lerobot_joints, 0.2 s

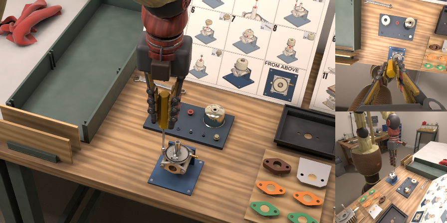R joints 16 8 30 95 0 47 160, 550 -144 172, 0 0 -100, 9 -100 0, 21. Torso joints 246. Base. Camera -183 -324 947, 68 16 -71, 25 -97 2
{"j1.pos": 15.6, "j2.pos": 8.0, "j3.pos": 29.6, "j4.pos": 94.9, "j5.pos": -0.1, "j6.pos": 46.9, "j7.pos": 159.5, "grip.pos": 16, "t1.pos": 246.1, "forward.pos": 0.0, "left.pos": 0.0, "turn_left.pos": 0.0}

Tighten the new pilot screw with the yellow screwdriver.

{"j1.pos": 15.5, "j2.pos": 8.0, "j3.pos": 29.4, "j4.pos": 94.8, "j5.pos": -0.1, "j6.pos": 47.3, "j7.pos": 154.0, "grip.pos": 9, "t1.pos": 246.1, "forward.pos": -0.1, "left.pos": -0.1, "turn_left.pos": 0.0}
